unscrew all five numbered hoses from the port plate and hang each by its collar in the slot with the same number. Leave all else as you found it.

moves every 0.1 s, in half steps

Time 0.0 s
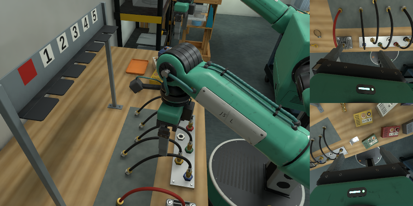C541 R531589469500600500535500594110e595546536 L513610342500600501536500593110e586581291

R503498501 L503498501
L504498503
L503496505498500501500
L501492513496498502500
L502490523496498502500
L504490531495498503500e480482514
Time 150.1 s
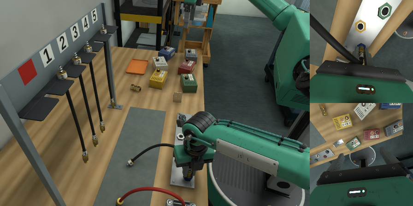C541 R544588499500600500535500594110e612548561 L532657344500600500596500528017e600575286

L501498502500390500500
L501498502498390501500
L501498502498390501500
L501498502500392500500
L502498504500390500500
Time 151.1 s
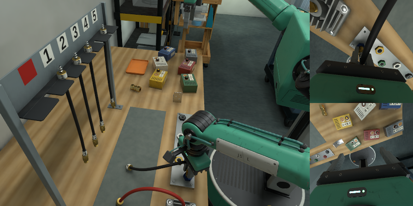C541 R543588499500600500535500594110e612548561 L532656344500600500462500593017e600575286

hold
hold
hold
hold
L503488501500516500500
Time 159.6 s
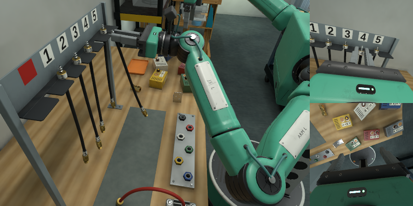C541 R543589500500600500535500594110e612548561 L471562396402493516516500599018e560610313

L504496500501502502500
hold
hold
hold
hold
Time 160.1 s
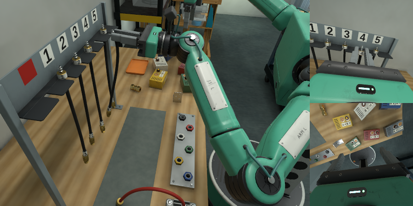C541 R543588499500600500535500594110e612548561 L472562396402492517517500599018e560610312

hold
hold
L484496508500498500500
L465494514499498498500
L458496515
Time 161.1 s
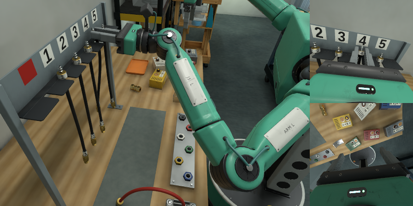C541 R543588499500600500535500594110e612548561 L457563399402493516516500599018e553612321

L501510502
L504502500500498500522
hold
L504498503500500500500
hold
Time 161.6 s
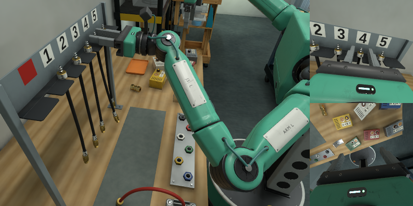C541 R544588499500600500535500594110e612548561 L456565399401493516516500599040e553613322

hold
hold
L546496494500500500540
L591494486
L607490483e541484446
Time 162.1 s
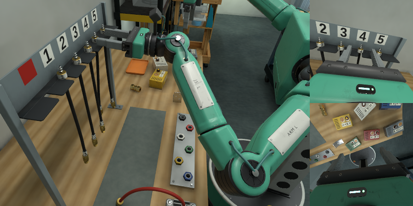C541 R543589499501600500535500594110e612548561 L462565398401493516516500599059e557613317

L605490484
L603492485
L596494488
L561494494
hold
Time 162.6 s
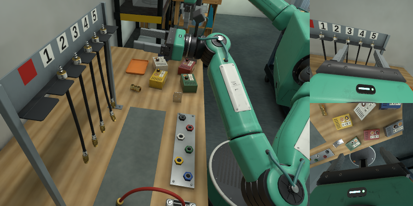C541 R544588499500600500535500594110e612548561 L490563394402493516516500599080e567607305

hold
hold
hold
hold
hold
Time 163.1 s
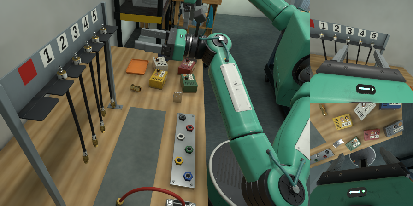C541 R543588499500600500535500594110e612548561 L490563394401493516516500599080e567607305

hold
hold
hold
L504498500
hold
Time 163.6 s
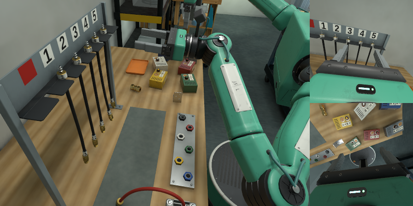C541 R543588499500600500535500594110e612548561 L490563394401493516516500599080e567607305

hold
hold
hold
hold
hold
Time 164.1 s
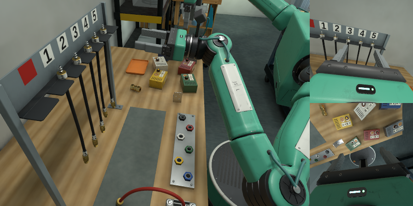C541 R543588499500600500535500594110e612548561 L490563394401493516516500599080e567607305

hold
hold
hold
hold
hold
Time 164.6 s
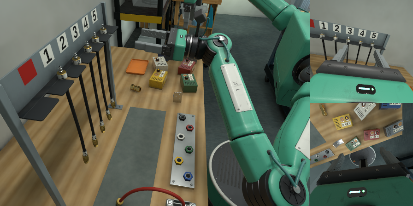C541 R543588499500600500535500594110e612548561 L490563394401493516516500599080e567607305

hold
hold
hold
hold
hold
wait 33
done
